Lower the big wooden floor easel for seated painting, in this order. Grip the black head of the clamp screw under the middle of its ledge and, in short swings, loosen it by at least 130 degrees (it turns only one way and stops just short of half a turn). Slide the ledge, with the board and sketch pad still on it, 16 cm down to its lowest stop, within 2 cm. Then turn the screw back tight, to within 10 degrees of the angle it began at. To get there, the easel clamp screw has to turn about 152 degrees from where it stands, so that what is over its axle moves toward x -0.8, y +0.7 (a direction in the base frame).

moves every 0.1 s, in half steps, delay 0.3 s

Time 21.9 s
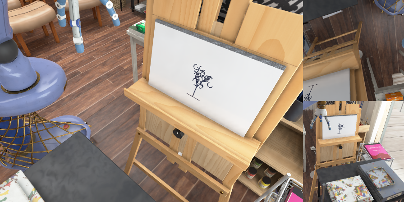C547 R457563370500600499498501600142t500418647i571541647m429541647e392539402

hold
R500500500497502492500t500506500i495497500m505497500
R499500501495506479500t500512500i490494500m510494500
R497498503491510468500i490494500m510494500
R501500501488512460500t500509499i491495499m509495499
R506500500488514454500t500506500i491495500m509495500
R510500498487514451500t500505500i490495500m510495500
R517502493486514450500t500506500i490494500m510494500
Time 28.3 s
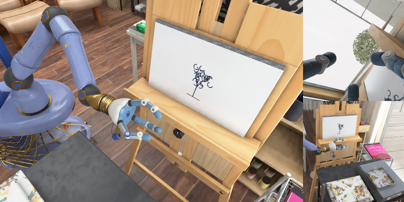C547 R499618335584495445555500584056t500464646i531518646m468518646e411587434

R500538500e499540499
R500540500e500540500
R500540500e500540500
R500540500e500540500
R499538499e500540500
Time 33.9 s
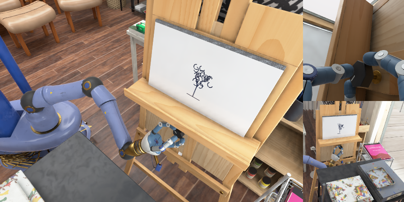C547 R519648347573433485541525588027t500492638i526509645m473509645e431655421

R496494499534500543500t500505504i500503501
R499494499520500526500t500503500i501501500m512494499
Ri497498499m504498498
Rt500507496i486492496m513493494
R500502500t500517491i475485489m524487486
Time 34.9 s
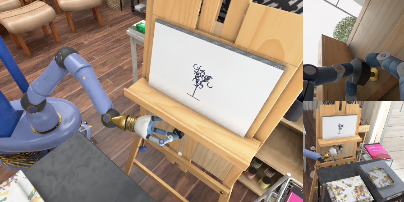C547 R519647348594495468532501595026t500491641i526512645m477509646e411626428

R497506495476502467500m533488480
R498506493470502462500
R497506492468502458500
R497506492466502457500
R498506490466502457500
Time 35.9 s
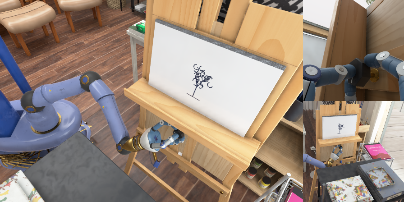C547 R520647348578440482538523590022t500495638i525511644m477508645e431656422

R494502492494502489500t500499500i500499500m500499500
Rt500498500i501500500m499500500
R497500495500500497500t500497500i501500500
Rt500497500i502501500m500501499
Rt500492502i504503500m497503499
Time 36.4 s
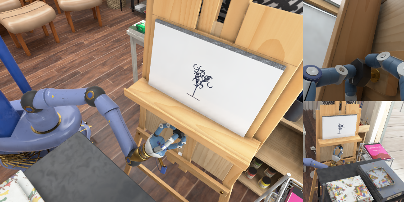C547 R519648348563422494544529585024t500496639i526512645m475509647e434668413

R499500501t500478505i510507501m492508499
Rt500477507i508507502m492510500
Rt500481505i505505501m496507500
Rt500489503i500502501m500503501
R500498500505500507500i498500500
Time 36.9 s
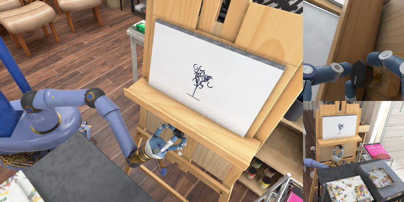C547 R519648347562422494545528585037t500485641i530515645m471512646e434668412

R499496504515500522500i497499500
R499494507529500537500t500498500i497499500
R499492507541500550500m501500500
R499492504546500557500
R497492503546500560500
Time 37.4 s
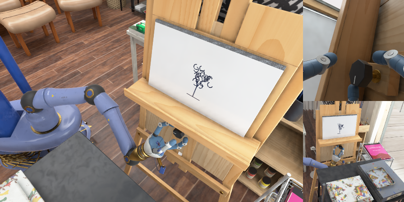C547 R519648348567427490542527586058t500465646i534519646m468518647e434664416

R496492502544500558500t500505500i496498500m505497500
R496494502538500550500t500510500i492495500m509494500
R497494500526500534500t500511500i490494500m511494500
R500494500511500518500t500511500i490494500m511494500
Rt500506500i499500499m502499499
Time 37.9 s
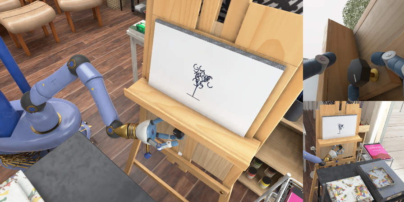C547 R519648348592476469533508594056t500464646i531518646m469518647e418634430

Rt500503498i491496496m509495496
R501500499500500500500t500509494i479489489m520489489
Rt500518489i468483482m531483481
R499502499498500496500t500518490i466483480m533483479
R497502495489500488500t500511494i467485481m532485480
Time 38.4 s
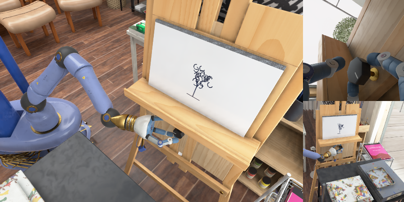C547 R519647348594495468533502595038t500478646i527514647m475513647e411626429

R497504492482502478500t500504498
R497504492477502469500t500503499e550560510
R497504492471502463500i468487482m533488480
R498504490468502458500
R497504489468502455500t500504498
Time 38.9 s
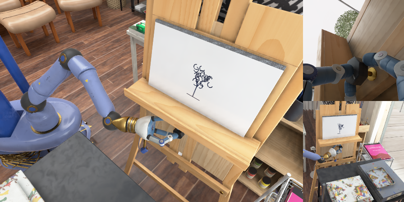C547 R520648349594485469532506595024t500492638i525509645m476508645e415630430

R497504489465502455500
R498502487466502457500
R497502489471502458500m533489481
R495500488472504462500
R495500488477504469500
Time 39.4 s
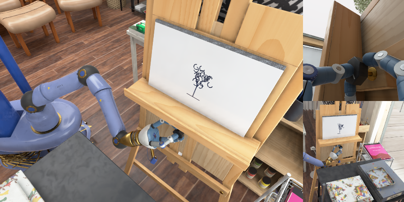C547 R520648349582446480536521591024t500492638i525509645m476507645e429651426

R494498489483502477500t500502499i481492492m520493491
R494498489492502485500t500499500i498499500m502499500
R492496491500502497500i501500500m499500500
R493494493511500512500t500498500i501499500
R499494499521500524500t500497501i501500500m500500499
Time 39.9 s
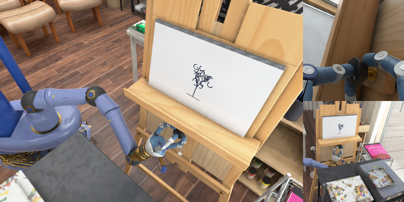C547 R520648349563422495544530585024t500492638i525510645m476508646e435669413

R501490499527500532500t500497501i501501500m499501500
R508488497530500538500t500485504i506506500m494506500
R516488488533500541500t500480506i507508500m493509500
R520494480532500542500t500480506i505507500m495507500
R517502478532500542500t500487504i501503500m498505500
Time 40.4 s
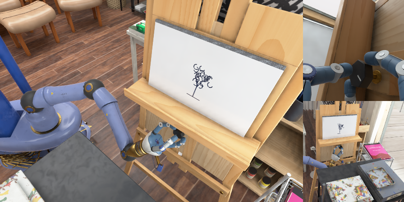C547 R519647347571430487541525587029t500490638i527510646m474509646e433659420

R515506481531500541500t500493502
R511506488526500534500t500496501
R504504496518500524500i499500501
R500502500509502514500i499501501
R500500500
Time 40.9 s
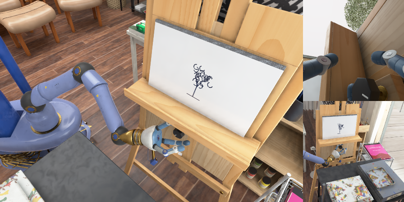C547 R524647343590467471534512593055t500467646i533518646m468517646e424642425

hold
hold
R499508499
R497518497
R497530497
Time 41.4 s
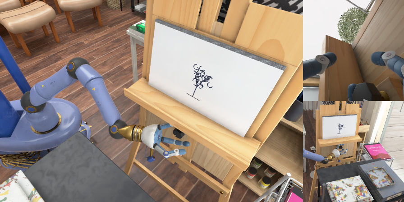C547 R525649341593484468534506594057t500464646i532518647m468518646e421637425

R497538497
R497550495m505500500
R495564493m513498500
R493576493m521498500
R492582491m526497499
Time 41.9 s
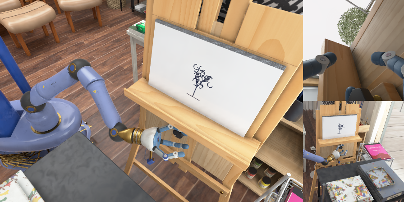C547 R525653341593484468534505594064t500464646i532519647m457519647e422639425

R492584491m529497498
R492586491m532496497
R492586491m534495496
R492586491m535494495
R494582492m535493494
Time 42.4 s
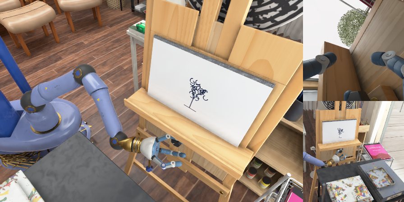C547 R524669339593485467534504594068t500464646i532519647m451520647e427646423

R494576492m535493493
R495568493m534494492
R497562492m533495492
R498552493m531495492
R498538496496500499500
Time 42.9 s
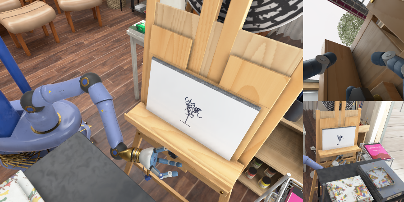C547 R522685338593484468533504594060t500464646i532519647m462518647e431655421

R500506500488500489500
R499480504479500479500e510536501
R491476510472502472500m527496492
R484488515471502469500m517498494
R478500518473500468500m510501496
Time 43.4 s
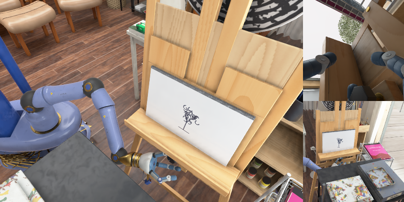C547 R522691337593480468533506594056t500464646i532519647m470517646e433661419

R476508521473498468500m505503497
R479514521473498468500m503505498
R484520518473500468500m502506498
R491518508474500469500m502506498
R496514502474500469500m501506498
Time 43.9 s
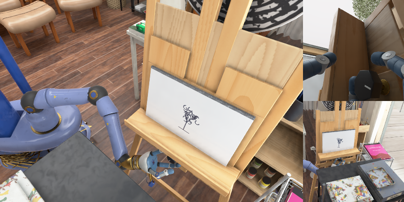C547 R518685341583450476537518591047t500464646i532518647m482512645e436672418

R499510499476500470500m501505499
R499508499477500472500m500504499
R499504499483500483500m499503500
Rm499503500
R500502500m497500501
